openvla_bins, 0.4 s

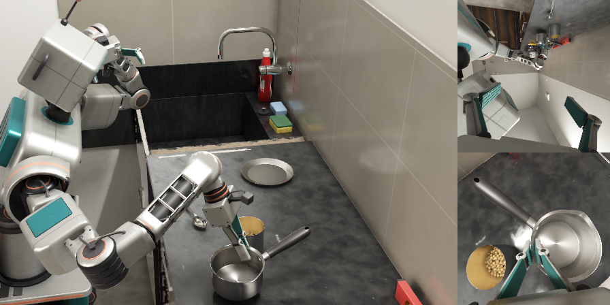R 43 263 1731, 39 85 36, -28 48 -83, 7. L -337 -253 2032, 42 51 -75, 89 -39 24, 144. Camera 2001, 1 -87 -49

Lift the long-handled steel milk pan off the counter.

135 124 132 126 114 120 0 128 128 128 128 128 128 255
